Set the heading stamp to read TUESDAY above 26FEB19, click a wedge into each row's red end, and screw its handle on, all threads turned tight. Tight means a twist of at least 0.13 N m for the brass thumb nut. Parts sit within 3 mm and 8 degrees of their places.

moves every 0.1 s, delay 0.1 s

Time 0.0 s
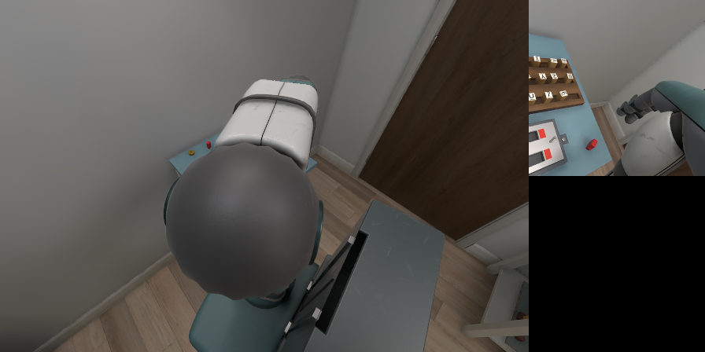C551 R519613375499600500524500597096t515488623i521606624m504606625e496535264 E446551

hold
Rm500498500
Ri498500500m500481499
Ri496500500m500456485
Ri495500500m501444462
Ri496500500m502456455
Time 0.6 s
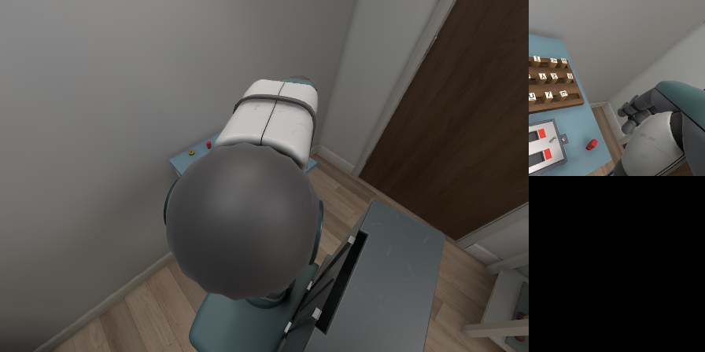C551 R519613375499600500524500597087t515488623i519605624m504575619e496535264 E446551

Rm502479467
Rm501495485
Rm501498493
Rm500500495
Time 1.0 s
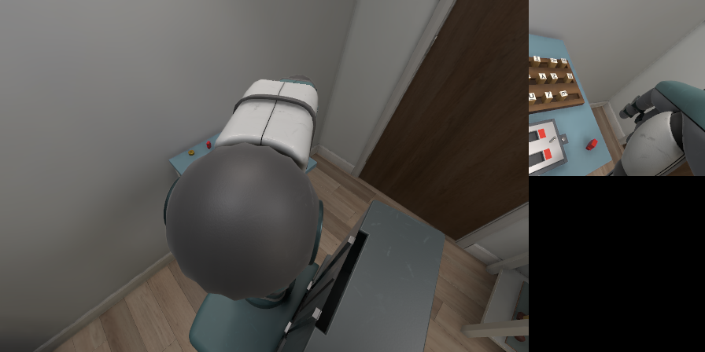C551 R519613375499600500524500597072t515488623i516605624m506544579e496535264 E446551

R500499500
R500495500e500495500
R500490500e500489500
R500485500e500484500
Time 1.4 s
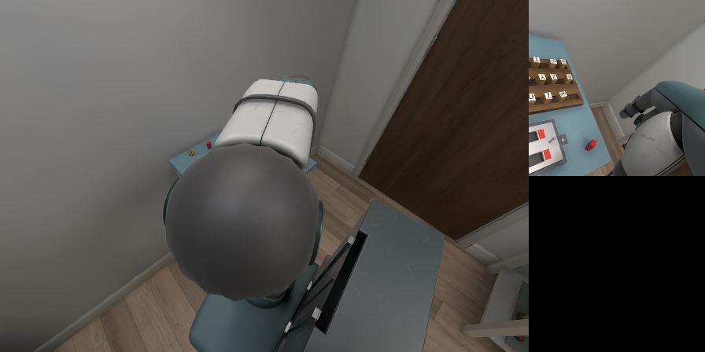C551 R519612375499600500524500597072t515488623i516605624m506544574e496536264 E446551

R500482500e500481500
R500477500e500479500
R500473500e500479499
R500474500e500479499
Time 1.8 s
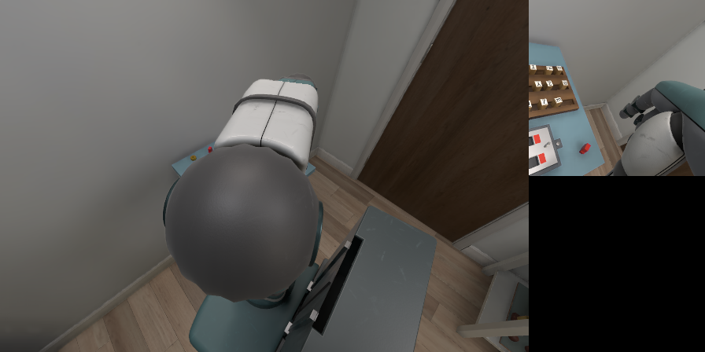C551 R519612375499600500524500597072t515488623i516605624m506544574e496536263 E446551

R500478500e500479500
R500480500e500479500
R500479500e500479500
R500478500e500479500
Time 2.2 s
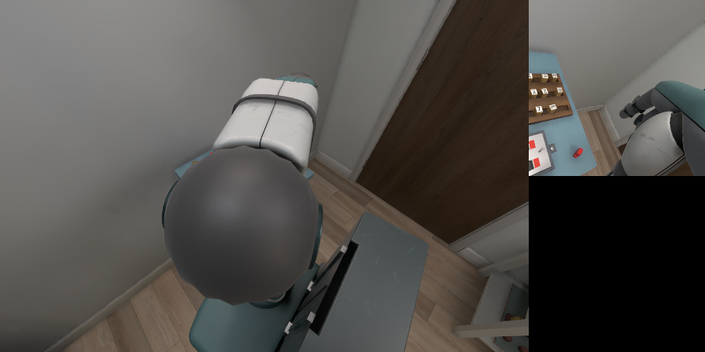C551 R519611375499600500524500597072t515488623i516605624m506544574e496536263 E446551

R500480500e500479500
R500480500e500479500
R500480500e500479500
R500480500e500479501
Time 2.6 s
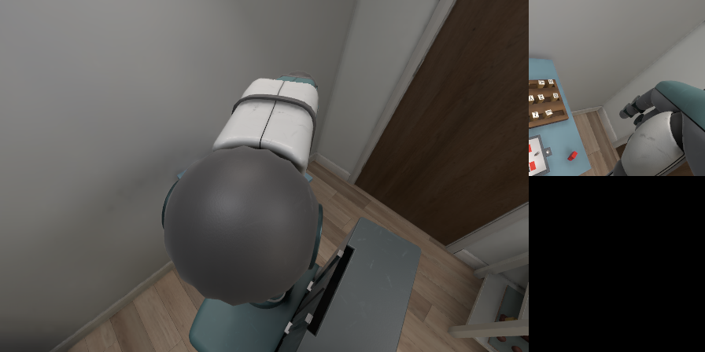C551 R519611375499600500524500597072t515488623i516605624m506544574e496536263 E446551

R500479500e500479500
R500478500e500479500
R500479500e500479500
R500480500e500479501
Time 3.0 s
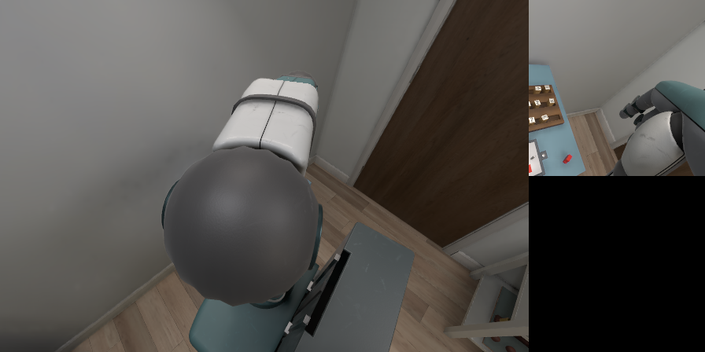C551 R519611375499600500524500597072t515488623i516605624m506544574e496536263 E446551

R500480500e500479501
R500479500e500479500
R500479500e500479500
R500479500e500479501
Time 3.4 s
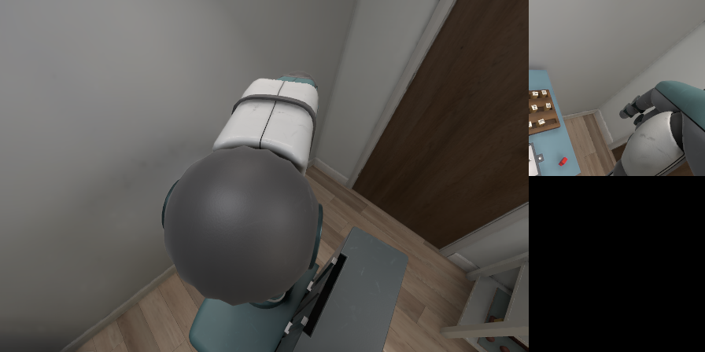C551 R519611375499600500524500597072t515488623i516605624m506544574e496536263 E446551

R500480500e500479501
R500480500e500479501
R500480500e500479501
R500482500e500479501
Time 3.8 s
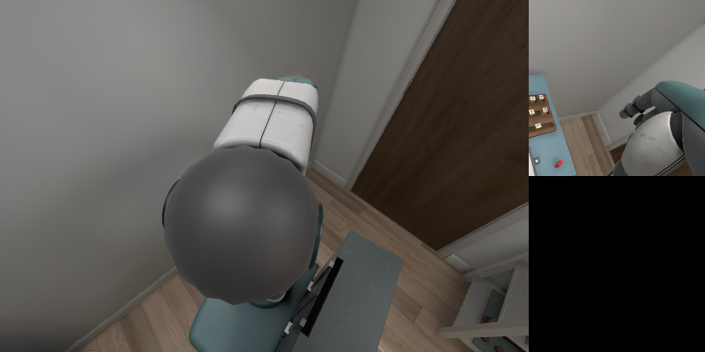C551 R519611375499600500524500597072t515488623i516605624m506544574e496536263 E446551

R500487500e500481502
R500492501e500488502
hold
hold
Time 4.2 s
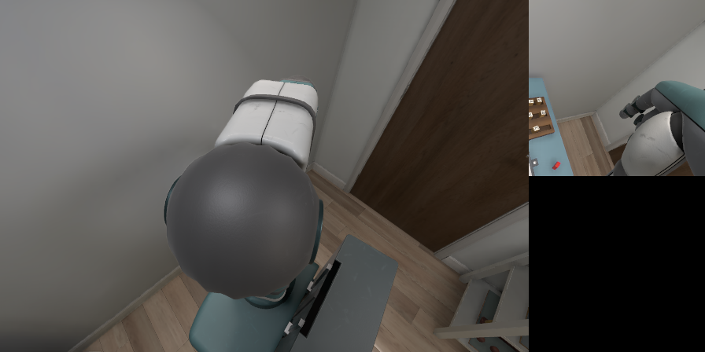C551 R519613375499600500524500597072t515488623i516605624m506544574e496535264 E446551

hold
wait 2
E504500
E516501
E534502
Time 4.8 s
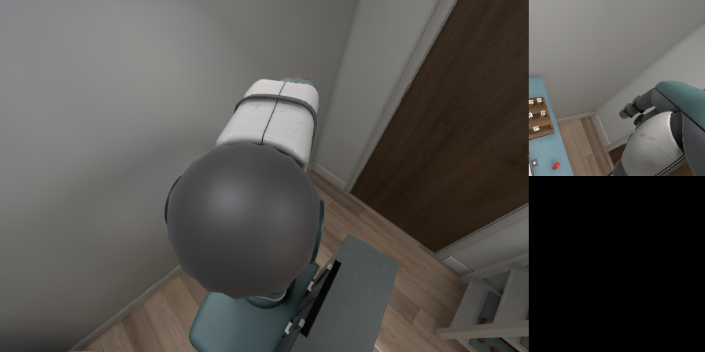C551 R520613375499600500525500597072t515488623i516605624m506544574e496535264 E446551

E556503
E577503
E598504
E617505
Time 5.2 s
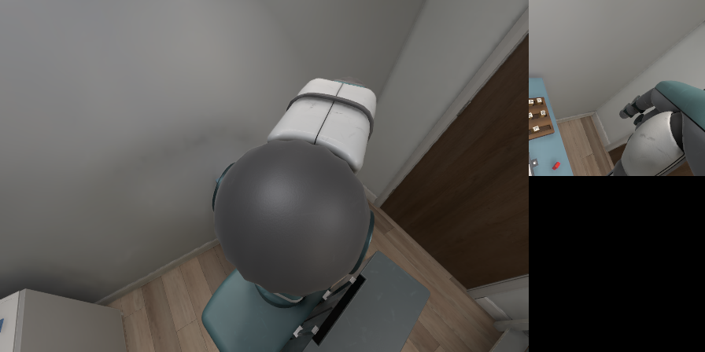C552 R555612366499600500548500588072t515488623i516605624m506544574e505534264 E460552

E635506
E651507
E664508
E675509
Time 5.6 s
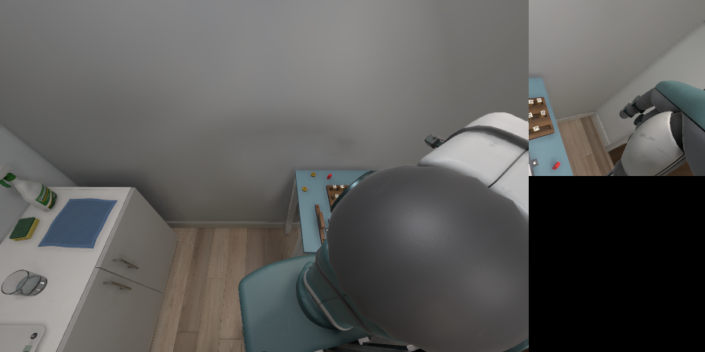C554 R621612313499600501588500547072t515488623i516605624m506544574e524534255 E493553

E683509
E688509
E691509
E690509
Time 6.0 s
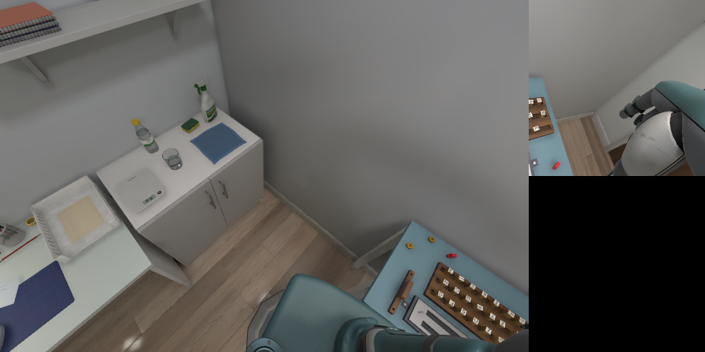C556 R646611202500600501596500471072t515488623i516605624m506544574e535533230 E538556

E687508
E681508
E671508
E659508
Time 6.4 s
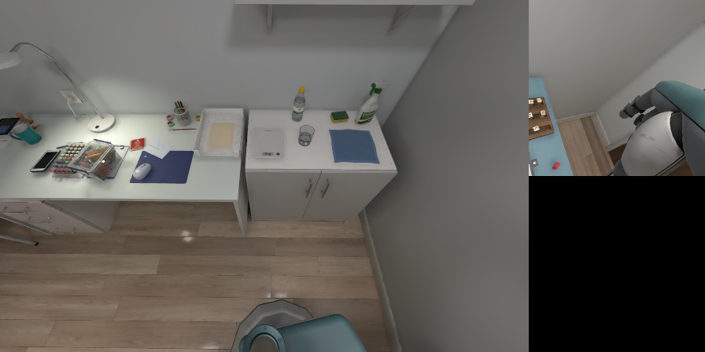C558 R582610106501600501546500411072t515488623i516605624m506544574e525532204 E584558

E645507
E629506
E610505
E590504
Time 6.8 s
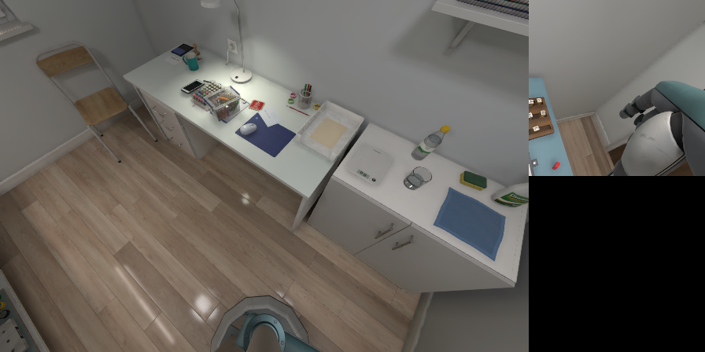C560 R495609081501600500486500401072t515488623i516605624m506544574e506532194 E620559

E568503
E546502
hold
hold
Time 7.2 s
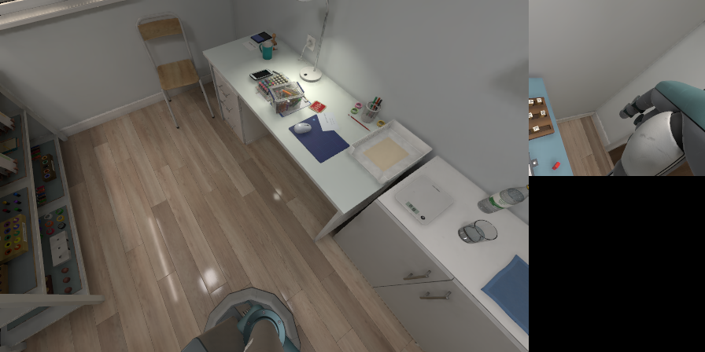C560 R453609088501600500458500409072t515488623i516605624m506544574e496531193 E636560

hold
hold
hold
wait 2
B498500500
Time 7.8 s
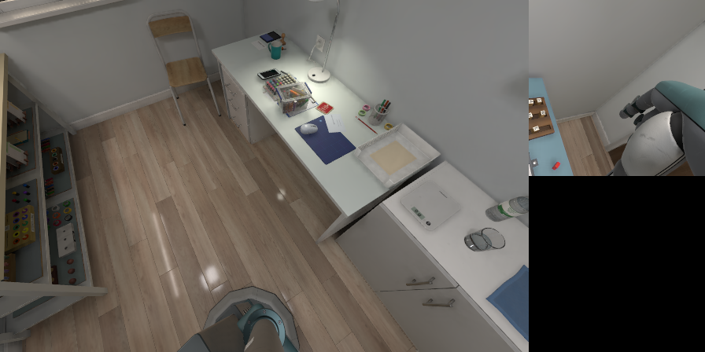C560 R449609089501600500456500410072t515488623i516605624m506544574e495531194 E637560

B489500500
B476500500
R498499503 B462500500
B450500500
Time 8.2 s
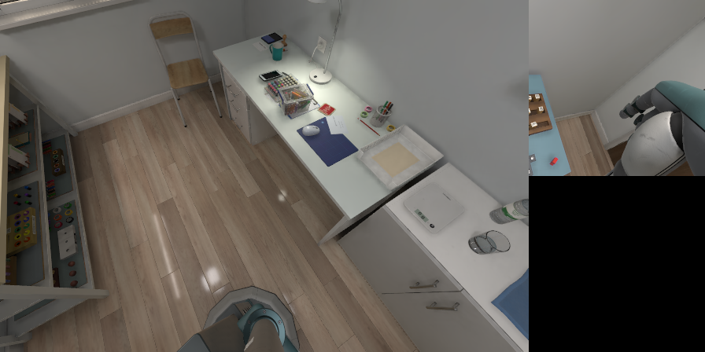C560 R449609090501600500456500410072t515488623i516605624m506544574e495531193 E637560

B442500500
B439500501
B440500501
B445500500
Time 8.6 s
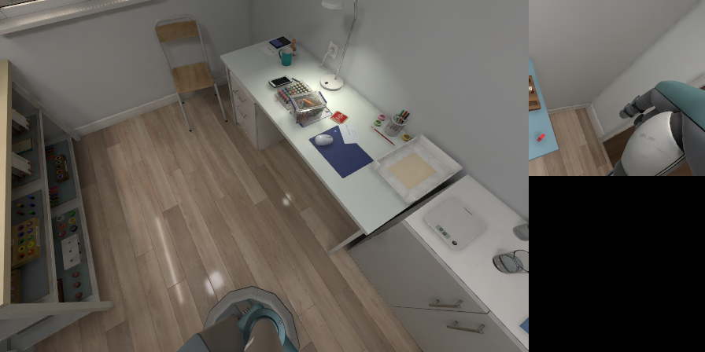C560 R450609089501600500456500410072t515488623i516605624m506544574e497531191 E637560

B453500500
B463500500
B477500500
B491500499
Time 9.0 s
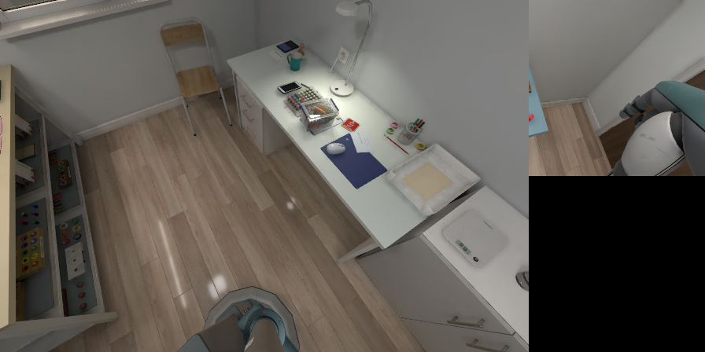C560 R450609089501600500456500410072t515488623i516605624m506544574e496531192 E638560

B499500496
B501500490
B500500483
B500500476
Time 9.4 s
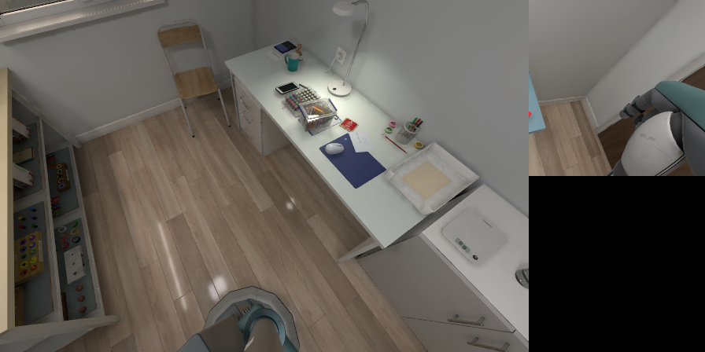C560 R449609090501600500456500410072t515488623i516605624m506544574e494531194 E637560

R499500500 B500500470
B500500463
B500500457
B500500451
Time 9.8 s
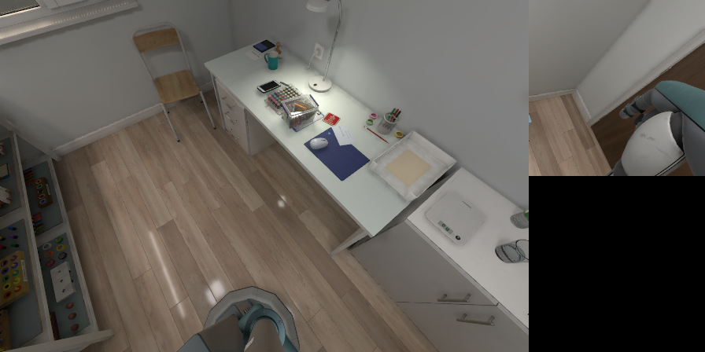C560 R449609089501600500456500410072t515488623i516605624m506544574e494531194 E637560

B500500446
R500500500 B500500441
B500500436
B500500432
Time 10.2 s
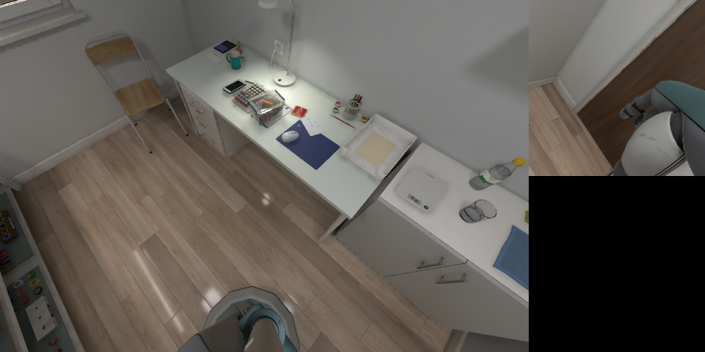C560 R449609090501600500456500410072t515488623i516605624m506544574e495531194 E637560

B500500428
B500500424
B500500421
R499500500 B500500418
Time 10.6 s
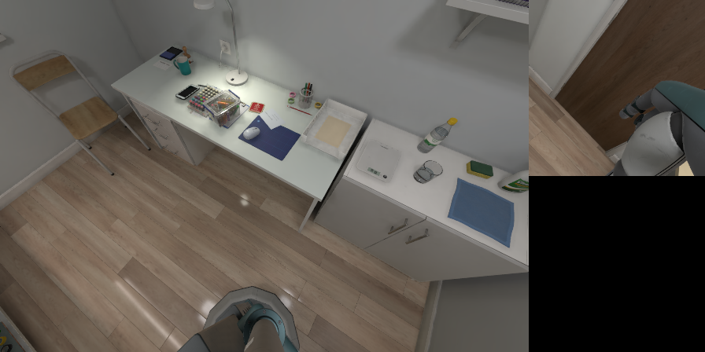C560 R449609090501600500456500410072t515488623i516605624m506544574e495531194 E637560

B500500416
B500500415
B500500414
B500500414
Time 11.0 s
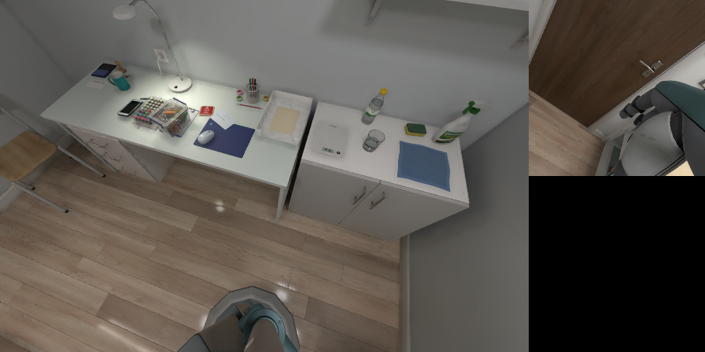C560 R449609090501600500456500410072t515488623i516605624m506544574e495531194 E637560

B500500414
B500500415
B500500415
B500500417
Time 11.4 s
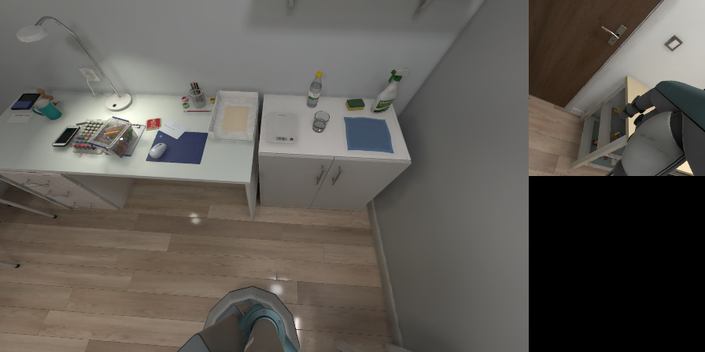C560 R449609089501600500456500410072t515488623i516605624m506544574e495531194 E637560

B500500419
B500500422
B500500425
B500500430
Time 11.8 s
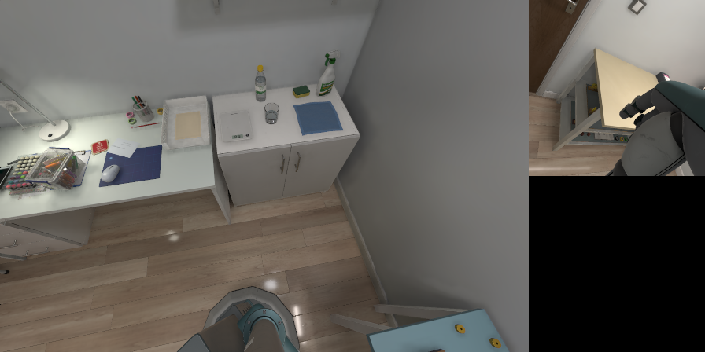C560 R449609089501600500456500410072t515488623i516605624m506544574e495531194 E637560

B500500434
B500500438
R500500500 B500500443
B500500448
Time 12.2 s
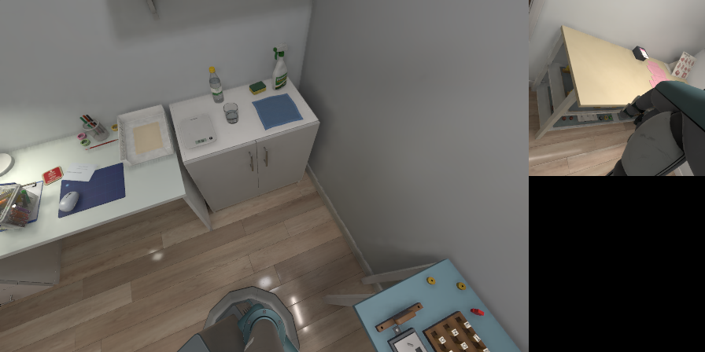C560 R449609089501600500456500410072t515488623i516605624m506544574e495531194 E637560

B500500454
B500500460
B500500467
R500500500 B500500473
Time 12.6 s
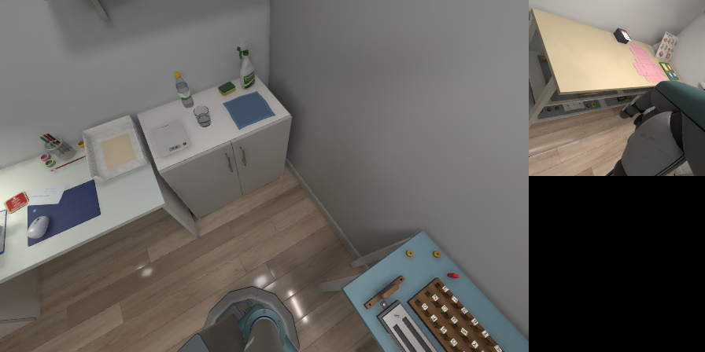C560 R449609089501600500456500410072t515488623i516605624m506544574e495531194 E637560

B500500480
B500500486
R501500500 B500500493
B501500501
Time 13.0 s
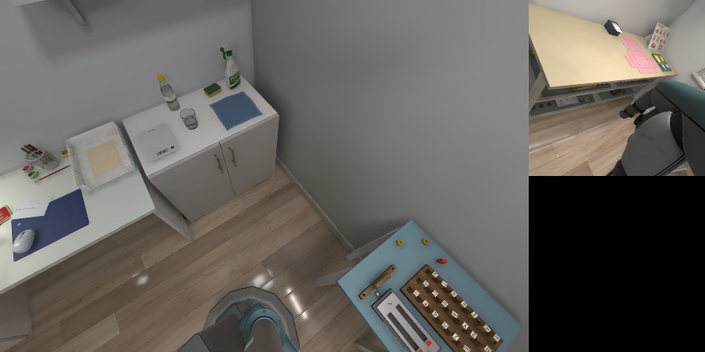C560 R449609089501600500456500410072t515488623i516605624m506544574e495531194 E637560

B505500511
B510500521
B515500532
R501500499 B520501542
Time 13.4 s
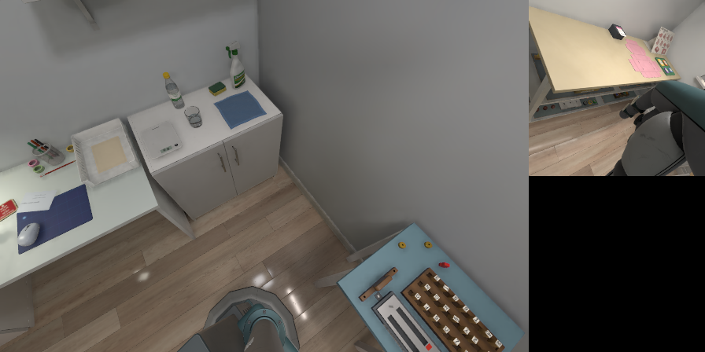C560 R450609089501600500456500410072t515488623i516605624m506544574e494531194 E637560

B524501551
B527502558
B531502565
R501500500 B534502571
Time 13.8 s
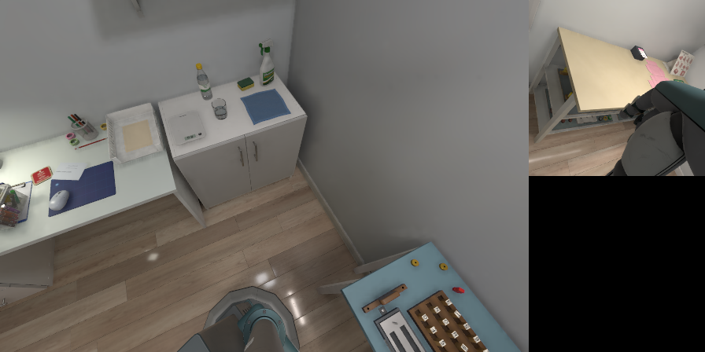C560 R450609089501600500456500410072t515488623i516605624m506544574e494531194 E637560

B536503574
B537503579
B538503579
B538503580
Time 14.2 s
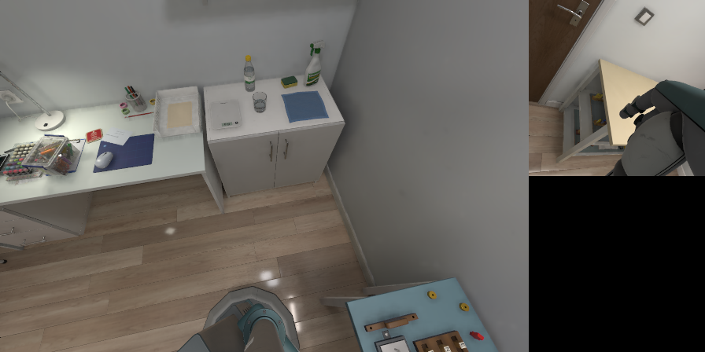C560 R450609089501600500456500410072t515488623i516605624m506544574e494531195 E637560

B538503580
B537503577
B536503573
B533503569
